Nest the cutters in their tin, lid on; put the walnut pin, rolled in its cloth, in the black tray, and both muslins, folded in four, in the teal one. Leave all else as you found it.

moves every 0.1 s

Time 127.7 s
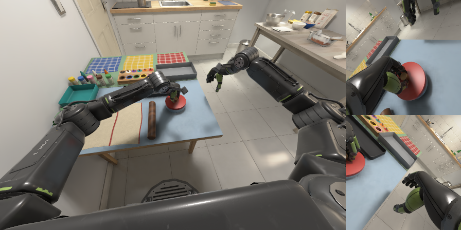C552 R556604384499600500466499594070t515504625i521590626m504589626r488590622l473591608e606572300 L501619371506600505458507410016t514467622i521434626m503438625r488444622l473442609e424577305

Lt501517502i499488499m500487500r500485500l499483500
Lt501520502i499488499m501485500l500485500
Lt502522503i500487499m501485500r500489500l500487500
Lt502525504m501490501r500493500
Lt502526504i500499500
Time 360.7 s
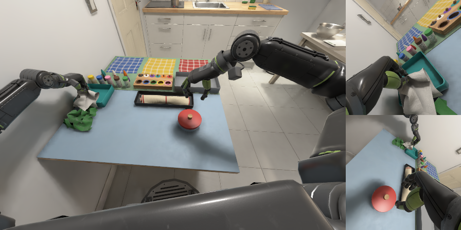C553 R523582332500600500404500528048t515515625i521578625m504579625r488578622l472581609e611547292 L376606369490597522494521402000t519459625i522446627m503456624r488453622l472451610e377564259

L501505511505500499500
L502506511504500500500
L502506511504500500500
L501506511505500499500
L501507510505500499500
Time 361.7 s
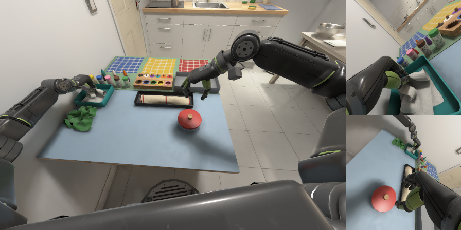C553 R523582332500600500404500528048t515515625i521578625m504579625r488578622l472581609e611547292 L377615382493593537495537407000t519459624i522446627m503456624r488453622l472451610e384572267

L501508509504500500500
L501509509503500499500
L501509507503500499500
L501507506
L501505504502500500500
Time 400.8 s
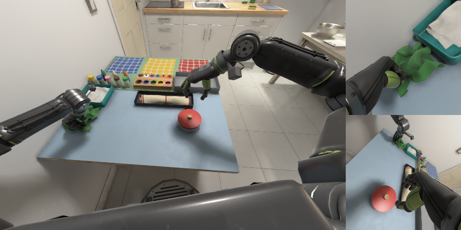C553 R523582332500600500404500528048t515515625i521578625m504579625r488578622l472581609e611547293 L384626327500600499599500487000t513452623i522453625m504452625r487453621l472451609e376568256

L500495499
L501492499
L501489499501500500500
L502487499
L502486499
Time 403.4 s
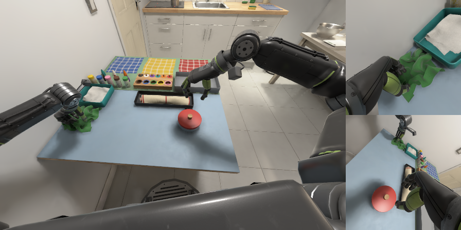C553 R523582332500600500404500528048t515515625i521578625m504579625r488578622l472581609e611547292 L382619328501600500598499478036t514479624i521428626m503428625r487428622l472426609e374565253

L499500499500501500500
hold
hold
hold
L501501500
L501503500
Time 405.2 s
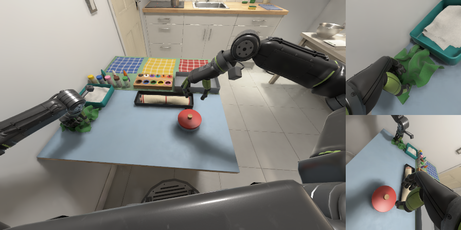C553 R523582332500600500404500528048t515515625i521578625m504579625r488578622l472581609e611547292 L381626328501600500597499477035t515478624i521429625m504428625r487428622l472426609e374567253

hold
L500501499
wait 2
L501501499
L501502499i500500501m500499500
Lr501500500
Lm501499500
hold
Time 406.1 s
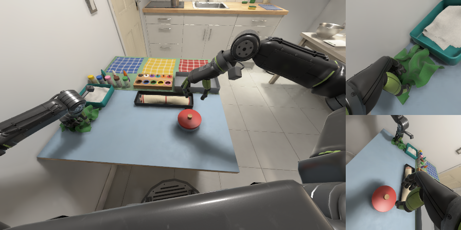C553 R523582332500600500404500528048t515515625i521578625m504579625r488578622l472581609e611547293 L381626328500600501597500477034t515478624i521429626m504428625r488428622l472426609e374568253

Li500499500
Lm500501500r499500500
Lt500497500i500504500m500503500r499504500l500504500
L500502499t500496500i500505500m500504500r500505500l500505500
Lt500496500m500504500r500505500l500505500
Lt500496500i500506500m500504500r500505500l500505500
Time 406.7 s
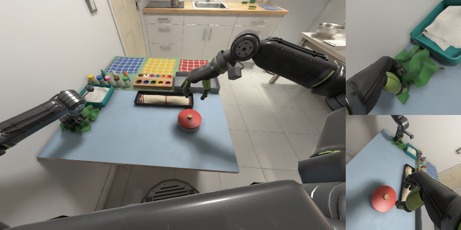C553 R523582333500600500404500528048t515515625i521578625m504579625r488578622l472581609e611547293 L381626328500600501597500477027t515474624i521433625m504432625r488433622l472431609e374568253

Lt500496500i500505500m500504500r500505500l500505500
Lt500496500i500505500m500504500r500505500l500505500
Lt500496500i500506500m500504500r500505500l500505500
Lt500496500i500506500m500504500r500505500l500505500
Lt500496500i500506500m500504500r500505500l500506500
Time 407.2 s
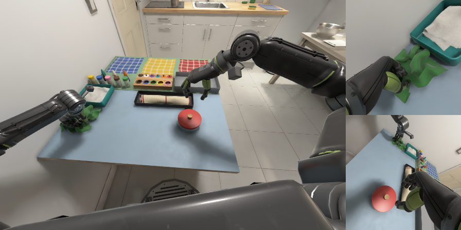C553 R523582332500600500404500528048t515515625i521578625m504579625r488578622l472581609e611547293 L381626328500600501597500477014t515468624i521440626m504439625r488441622l472439609e374568253

Lt500496500i500506499m500504500r500505500l500506500
L502501499t500496500i500506499m500504500r500505500l501506500
Lt500495500i500506500m500504501r500506500l501506500
L501502499t500495500m500504501r500506500l500506500
Lt500494499i500506499m499505500r500506500l500505500
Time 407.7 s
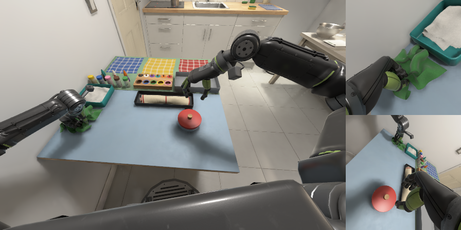C553 R523582332500600500404500528048t515515625i521578625m504579625r488578622l472581609e611547293 L381626328500600500597500477005t515465625i521446626m504444626r487449622l472449610e374568253

L501502498t500493499i500508498m499506499
Lt500497499i500503499m500506499
Lm500505500r500502499
Lt500493498i500506498m500501500
Lt502478492i499513495m500503497
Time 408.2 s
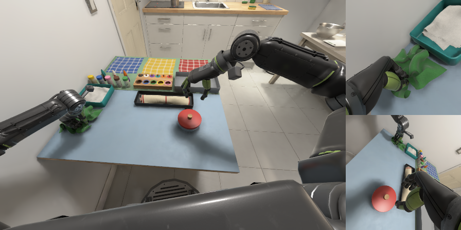C553 R523582332500600500404500528048t515515625i521578625m504579625r488578622l472581609e611547293 L381626328501600500597499477000t514465625i521450625m504451625r487453622l472451609e374568253

Lt505465484i498519491m501506495
Lt506459478i497522489m501509495
hold
L500502499
hold
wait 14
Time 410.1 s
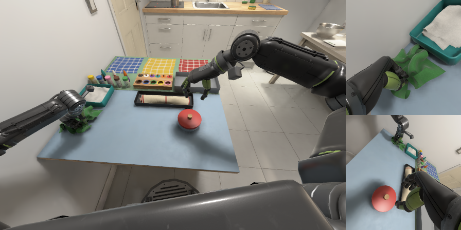C553 R523582332500600500404500528048t515515625i521578625m504579625r488578622l472581609e611547293 L381626328501600500597499477000t513461624i521450626m503450625r487452622l472451609e374568253

L500499499500501501500
L501495499
L501491499501502501500
L502488499502503501500
L504484499502505501500
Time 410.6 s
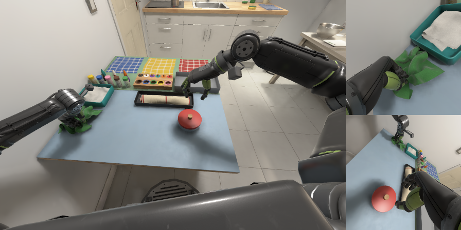C553 R523582332500600500404500528048t515515625i521578625m504579625r488578622l472581609e611547292 L382623328499600501597501474000t513461624i522450626m503450625r487453622l472451609e374567252

L504481499502505501500
L505478500502506502500
L507477500502507502500
L508476500502507502500
L509476500503507502500
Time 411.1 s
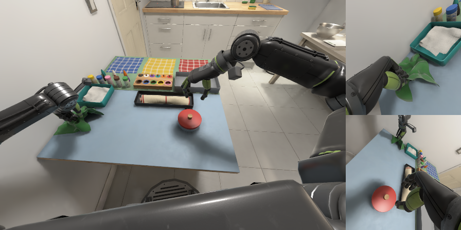C553 R523582332500600500404500528048t515515625i521578625m504579625r488578622l472581609e611547292 L385612329496600505593505463000t513461624i522450626m503450625r487453622l472451609e372563250

L510476501503508502500
L510478502502507502500
L506486501501504501500
hold
hold
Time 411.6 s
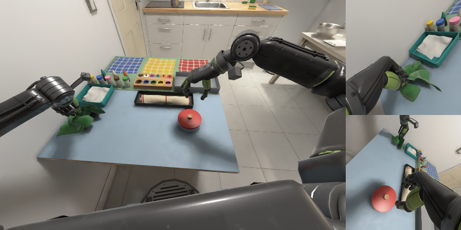C553 R523582332500600500404500528048t515515625i521578625m504579625r488578622l472581609e611547293 L388604330494599509588509454000t513461624i522450626m503450625r487453621l472451609e372561249

hold
hold
L506490500501503501500
L511480501502506502500
L514476502503508502500e500492502
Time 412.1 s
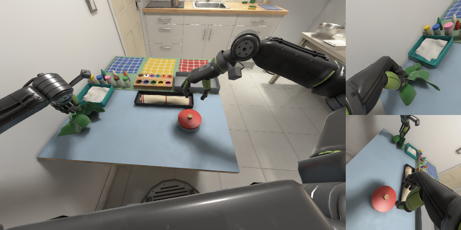C553 R523582332500600500404500528048t515515625i521578625m504579625r488578622l472581609e611547292 L391598330493599511585511449000t513461624i522450626m503450625r487453621l472451609e372560249

L515477503503508502500e500491503
L515478503503507502500
L515479502502507502500
L515479503503508502500
L515481503503508502500
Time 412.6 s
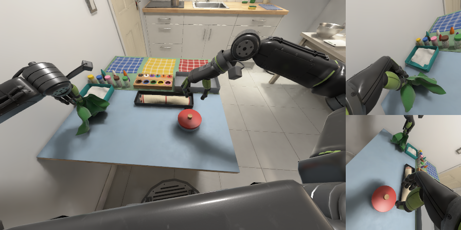C553 R523581332500600500404500528048t515515625i521578625m504579625r488578622l472581609e611547293 L398588332492598517578517439000t512461624i521450626m503450625r487453621l472451609e372557252

L515481503503507502500
L516481503502507502500
L517482503502507502500
L517483503503507502500
L518483503503507502500
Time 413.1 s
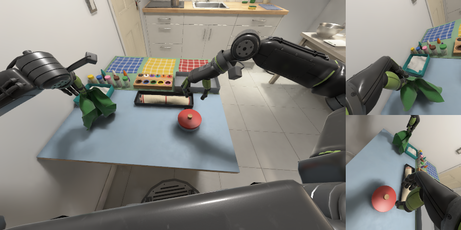C553 R523581332500600500404500528048t515515625i521578625m504579625r488578622l472581609e611547292 L408578335490597523567524430000t512461624i521450626m503450625r487453621l472451609e374554255

L518483503503508502500
L519483504503508502500
L520484504502507502500e504492510
L520484504502507502500
L520484504503508502500
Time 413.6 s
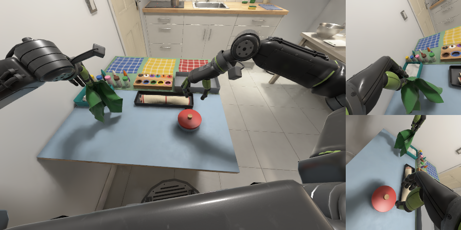C553 R523582332500600500404500528048t515515625i521578625m504579625r488578622l472581609e611547292 L418570338490595528556529423000t512461624i521450626m503450625r487453621l472451609e377551261

L520485504503508501500
L521486504503507501500
L521486504503507502500
L521486504503507502500
L521487504502507502500
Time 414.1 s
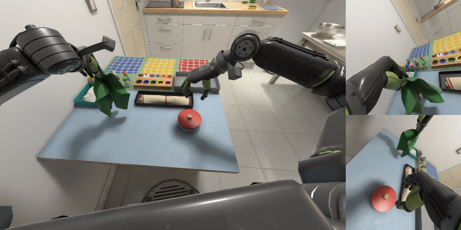C553 R523582332500600500404500528048t515515625i521578625m504579625r488578622l472581609e611547292 L430562341492593535543535417000t512461624i521450625m503450625r487453621l472451609e381549267

L520488503502507502500
L520489503503508502500
L521489504503508502500
L522490504503507502500e509492510
L522490504503507502500e508493509
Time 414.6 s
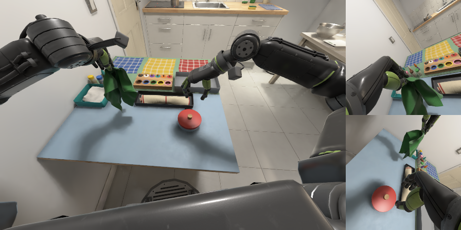C553 R523582332500600500404500528048t515515625i521578625m504579625r488578622l472581609e611547292 L442556344493591541529541414000t512461624i521450625m503450625r487453621l472451609e385546273

L521490504503507502500
L522491504503508502500
L522490504503508501500
L522491504502507501500
L522492504503507502500
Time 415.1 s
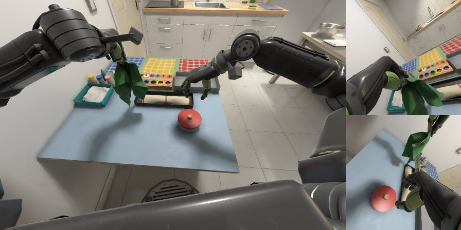C553 R523581332500600500404500528048t515515625i521578625m504579625r488578622l472581609e611547292 L453552347496589545517545412000t512461624i521450625m503450625r487453621l472451609e391544278

L522492504503507502500
L520493503502507502500
L518494502502506501500
L514496502502504501500e507495505
L511496501502503501500
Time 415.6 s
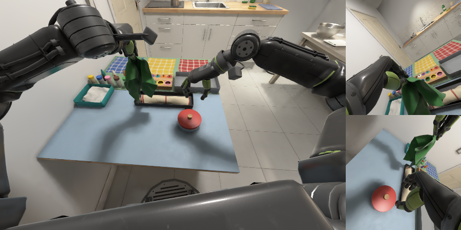C553 R523582332500600500404500528048t515515625i521578625m504579625r488578622l472581609e611547292 L464549350498587549505549413000t512461624i521451625m503450625r487453621l472451609e396542283

L507497500501503500500
L505498500501502500500
hold
hold
hold
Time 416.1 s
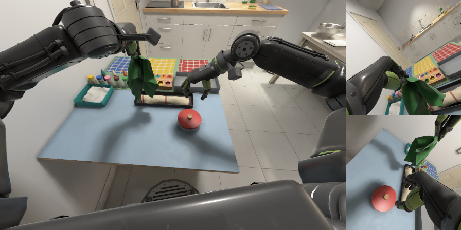C553 R523582332500600500404500528048t515515625i521578625m504579625r488578622l472581609e611547292 L466548350499586550502550414000t512460624i521451625m503450625r487453621l472451609e397542284

hold
hold
L498499498
hold
hold
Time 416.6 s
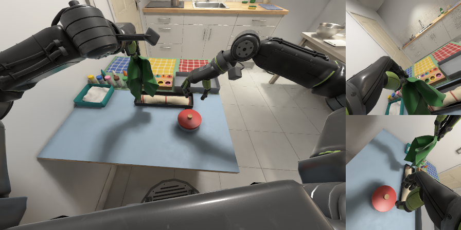C553 R523582332500600500404500528048t515515625i521578625m504579625r488578622l472581609e611547292 L466548350499586550502550414000t512460624i521451625m502450625r487453621l472451609e397542283

hold
B499500501
B490503509
B475507522
B461511533
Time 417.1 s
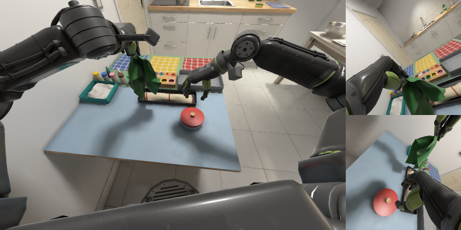C553 R520583335500600499404500528048t515515625i521578625m504579625r488578622l472581609e609547294 L464549353498587549502549413000t512460624i521451625m503450625r487453621l472451609e395542288

B456512537
B460511534
B472508524
B488503510
hold
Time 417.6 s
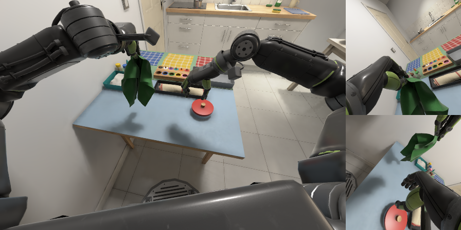C552 R526579340501600501404500528048t515515625i521578625m504579625r488578622l472581609e615545302 L470545358499586551502551414000t512460624i521450625m502450625r487453621l472451609e401540293

hold
hold
hold
hold
hold
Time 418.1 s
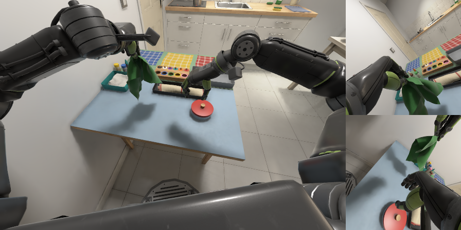C552 R525583339500600500404500528048t515515625i521578625m504579625r488578622l472581609e613549299 L469550357499586550502550414000t512460624i521450625m502450625r487453621l472451609e399544291

hold
hold
hold
hold
hold
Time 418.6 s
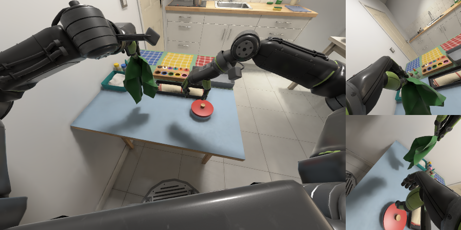C552 R525584339500600500404500528048t515515625i521578625m504579625r488578622l472581609e613549299 L469550357499587550502550413000t512460624i521450625m502450625r487453621l472451609e399544291

hold
hold
hold
hold
hold
